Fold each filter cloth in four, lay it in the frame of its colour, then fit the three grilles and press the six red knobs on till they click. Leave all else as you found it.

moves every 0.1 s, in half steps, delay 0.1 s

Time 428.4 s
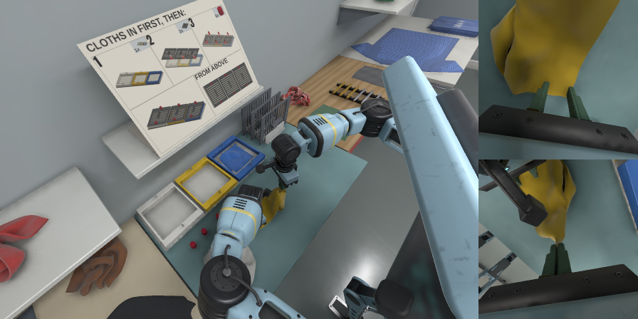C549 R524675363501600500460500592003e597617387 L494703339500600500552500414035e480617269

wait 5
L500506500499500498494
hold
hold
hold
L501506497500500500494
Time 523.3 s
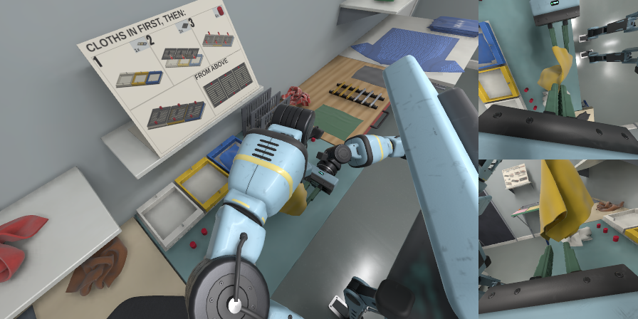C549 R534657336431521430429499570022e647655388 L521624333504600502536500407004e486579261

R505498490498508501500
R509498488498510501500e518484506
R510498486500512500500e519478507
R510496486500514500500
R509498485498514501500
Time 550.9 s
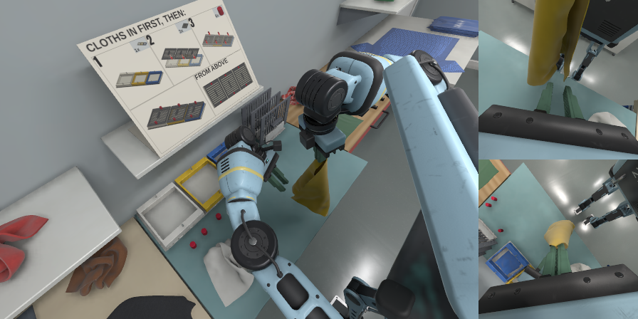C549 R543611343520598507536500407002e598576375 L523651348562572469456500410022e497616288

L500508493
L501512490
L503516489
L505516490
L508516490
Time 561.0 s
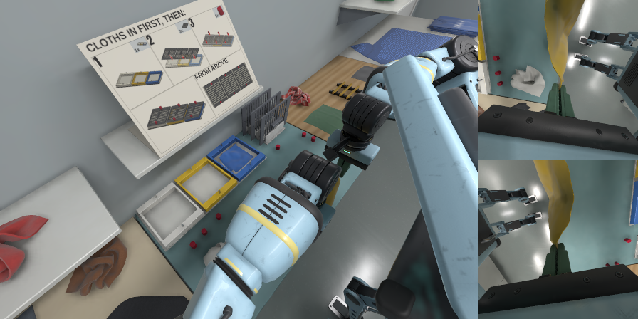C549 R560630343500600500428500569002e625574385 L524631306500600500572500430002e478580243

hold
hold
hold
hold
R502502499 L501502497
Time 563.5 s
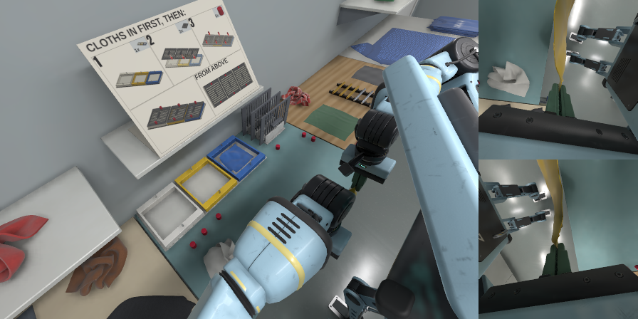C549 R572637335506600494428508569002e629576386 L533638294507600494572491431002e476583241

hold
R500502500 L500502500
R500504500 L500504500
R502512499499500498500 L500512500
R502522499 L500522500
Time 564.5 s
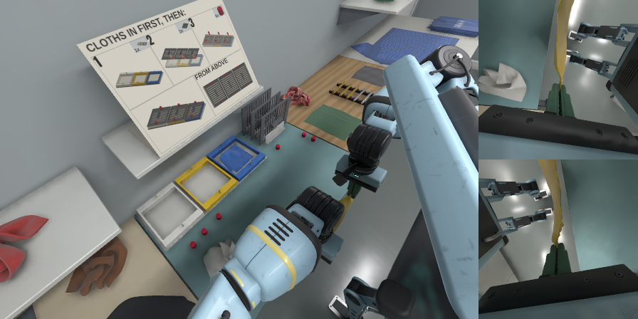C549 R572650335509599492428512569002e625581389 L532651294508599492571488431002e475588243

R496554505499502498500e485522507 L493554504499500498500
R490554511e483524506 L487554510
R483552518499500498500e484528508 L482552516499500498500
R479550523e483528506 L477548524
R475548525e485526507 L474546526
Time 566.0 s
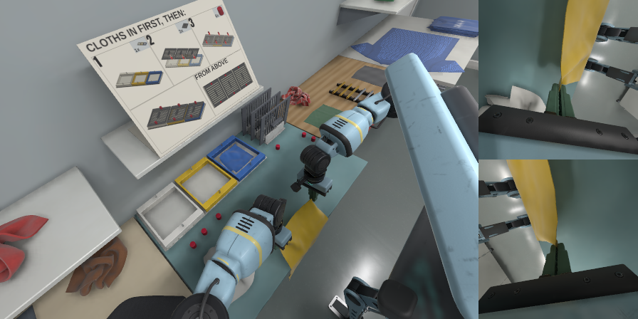C549 R551687356512599489429516569002e610604392 L510688314511599489571484431002e473611253

R461520536498500501500 L462520538
R461520536497500499500 L462520538499500498500
R463518535 L464518537
R465518534499500498500e472512489 L463516535499500498500
R466514533499500498500 L466514533499500498500
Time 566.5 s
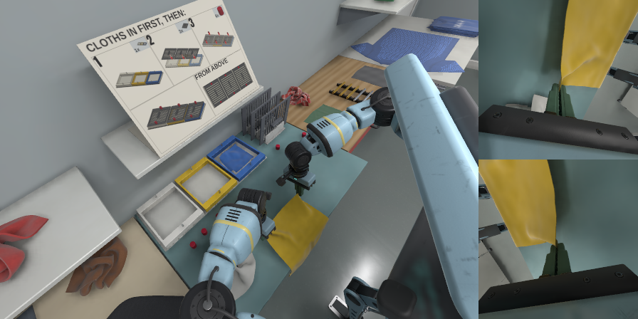C549 R542692365513598488429518568002e605609391 L501693323512598488571483432002e474616258

R468512532499500498500 L470512531499498498500e511508526
R469510529499500498500 L470508531499500498500e514506529
R470508531498502497500 L470508531498500497500e515510528
R469508529 L470508531498500497500
R470510528499500498500 L470508528
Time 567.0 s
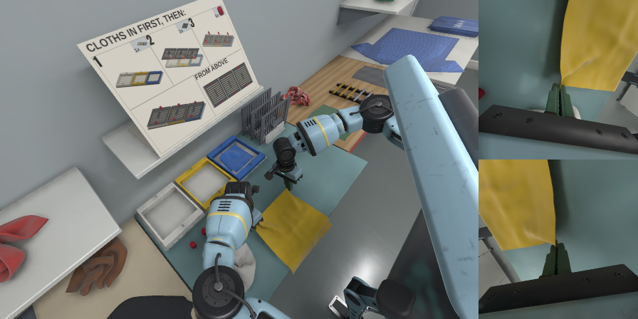C549 R533695374515598486430521568002e597613387 L492696332515598486570479432002e478619265

R472508527497500499500 L472508527499500498500
R474506526497500499500 L474506526
R475506525499500498500 L475506525497500499500
R476508522 L477506524
R476506522 L479506523
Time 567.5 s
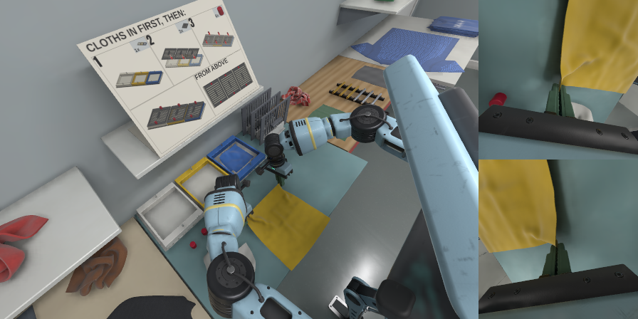C549 R525697381517597484430523568002e589620382 L484698339516597484570477432002e484624274

R479506520 L478506521500500500500
R479504520500500500500 L478506521499500498500
R481506519 L479504520
R483506515499500498500 L486504516
R489502509 L490504511
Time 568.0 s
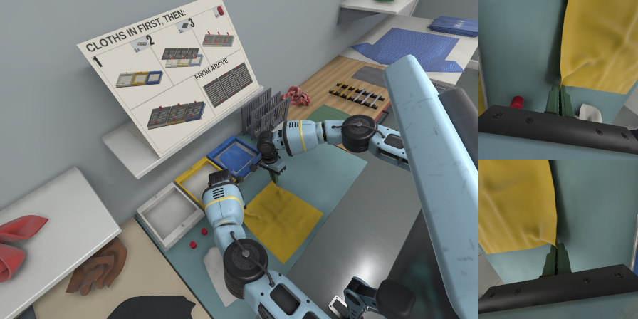C549 R520699387518597483430524568002e582625375 L479699344517597483570476433002e492627282

R493500504 L494502506
R498500504 L498500504
hold
hold
hold
R500500500500500500514 L499500498500500500514
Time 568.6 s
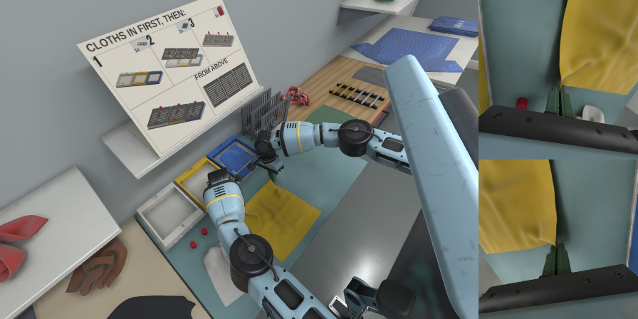C549 R519699387518597483430524567002e580625374 L478700345517597483570476433002e494628284

hold
hold
hold
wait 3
R500498500 L498498501
R498494501501500502500 L498494501503500501500
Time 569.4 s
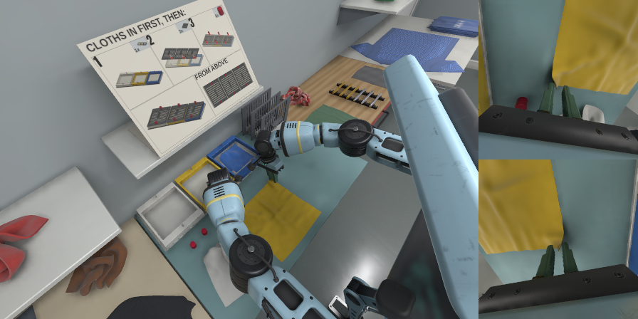C549 R519699387518597483430524567016e580626374 L478700345517597483570476433016e493628283

R498488504504500502503 L497488502504500502503
R497482507505500504500 L494482501502500503500
R497478507506500506505e511474514 L494478501505500504500
R500474504504500507500e519466519 L497476499506500506500
R505472497506500506504 L503472493506498506506e470466471
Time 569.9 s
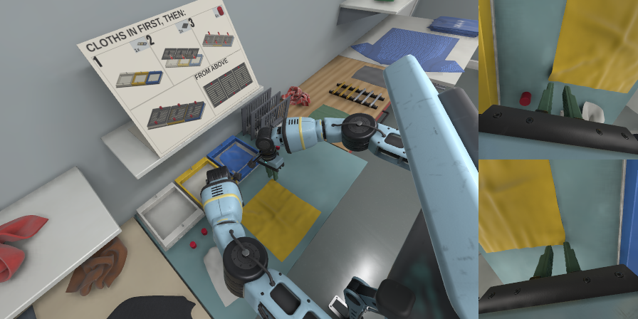C549 R518694389514598487430519568022e582622376 L477695346514598487571481432019e490625281

R511472488507500507500 L513470487507498507500
R519470481508500509504 L521470480507500507505
R524472474507500507500 L527474476507500507500
R526476470506500506500 L531476474507500507500
R529482468506500506500 L534482472506500506500
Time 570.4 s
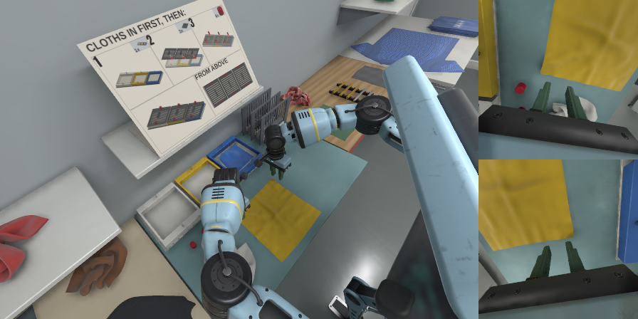C549 R523687384507600494428509569030e592611384 L482688341507600494572491431030e481616271

R532488464504500507504 L538490470505500504504
R533496463503500505500 L539496468505500504500
R533500463504500502500e525478510 L537498468503500505500e489482474
R532500464504500502500e520478506 L536500471502500503500e492482479
R528500466502500503500e520482506 L534502472502500503500
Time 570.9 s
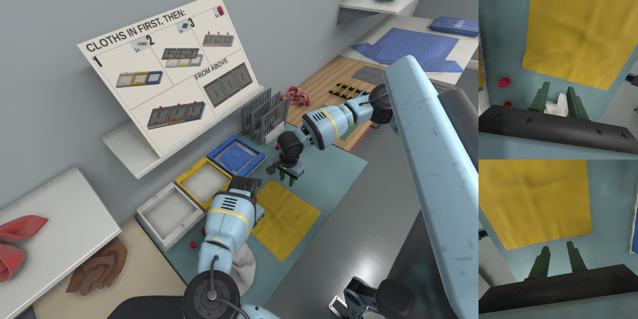C549 R532685373502600499428502569034e602604389 L493685332502600499572498431034e476610260

R524502474501500502500 L527504479
R517502482501500502503 L519500486503500501503
R508502490 L511500491
R502498496 L504500495500500500500
hold
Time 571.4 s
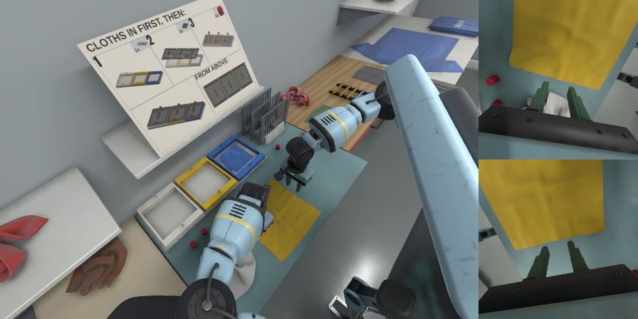C549 R536685368500600500428500570037e605602390 L498686329500600501572500431037e475609257

hold
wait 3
R500502500
R500506500 L501504502
R502512499 L502512503500502500500
R501520497 L504522502
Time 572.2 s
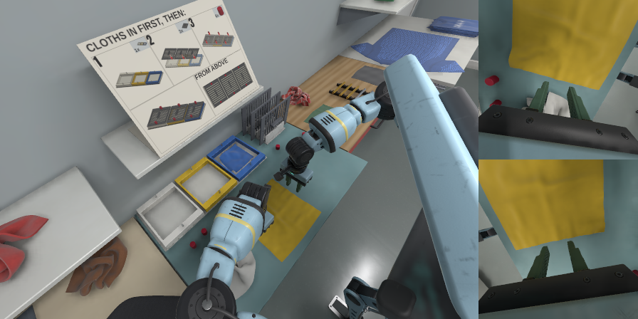C549 R536685368500600500428500570037e605602390 L498686329500600500572500431037e475609258

R501532494 L504532502
R501540494500502500500 L505540504501502502500
R501540497 L504540502
R501538497 L502536503500502500500
R501532497 L503532501
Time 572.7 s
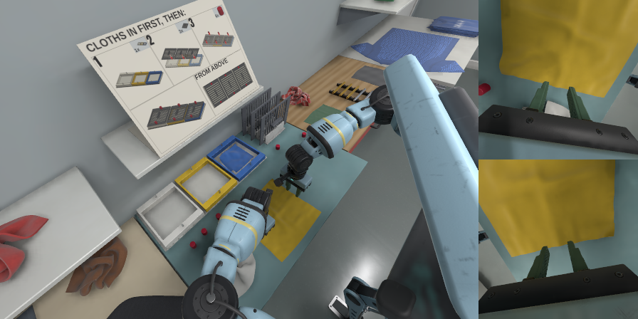C549 R536694367500600500429500570037e603607390 L499695330500600500571500430037e475614260

R502526499e492508498 L500526500e504508510
R500520500 L500520500
R500512500 L500512500
R501506502 L500506500
R501504502 L500504500
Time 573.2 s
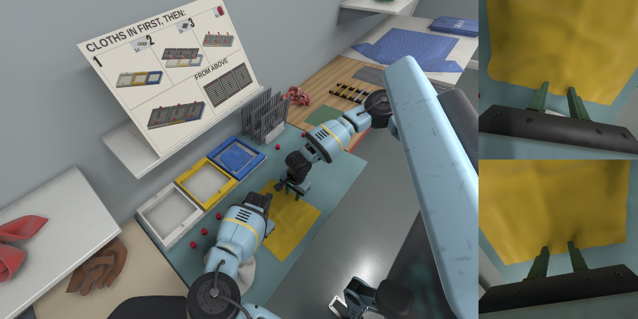C549 R537700367500600500429500570037e602610389 L499701330500600500571500429037e476617261

hold
hold
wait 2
R500502500 L500504500
R500506500
R500506500 L500506500
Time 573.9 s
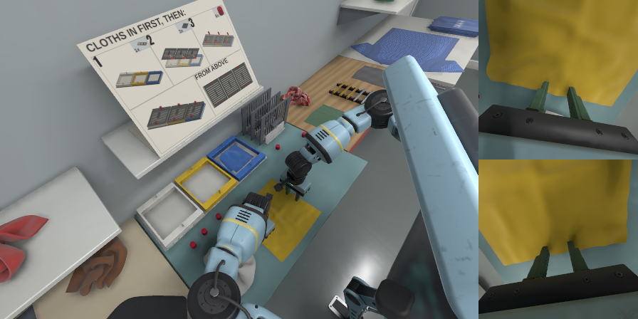C549 R537701367500600500429500570037e601611389 L499702330500600500571500429037e476618261

R500504500
R500504500 L500504500
R500506500 L500504500
R500506500 L500506500
L500506500500500500497
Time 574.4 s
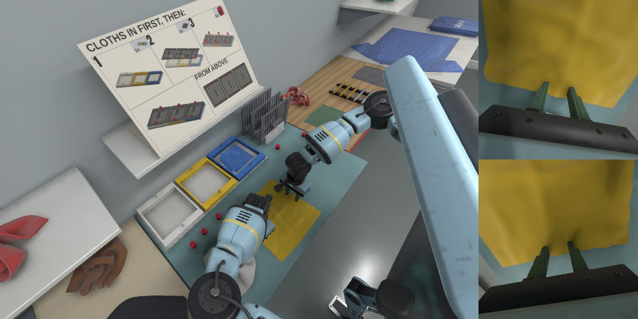C549 R537702367500600500429500570037e601611389 L499703330500600500571500429037e476618262

L500506500500500500496
R500506500500500500500
L500506500498500501503
hold
L500506500499500498500
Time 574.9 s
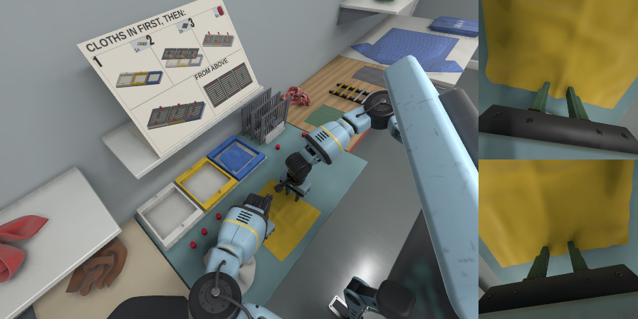C549 R537702367500600500429499570037e601611389 L499703330499600500571501429036e476618262

hold
hold
hold
hold
R500504500500500500493 L500506500500500500494
L500504500
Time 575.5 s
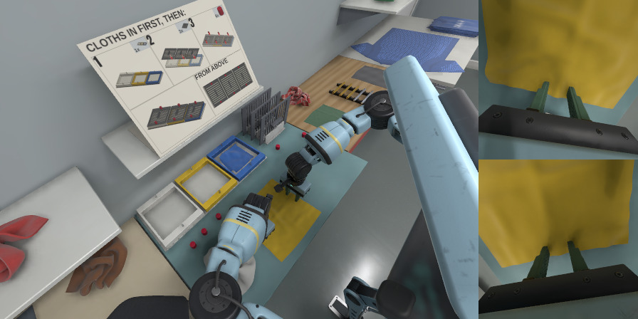C549 R537702367500600500429499570037e601612389 L499703330500600500571500429035e476618262

hold
hold
R500504500500500500494 L499504498499500498494
hold
hold
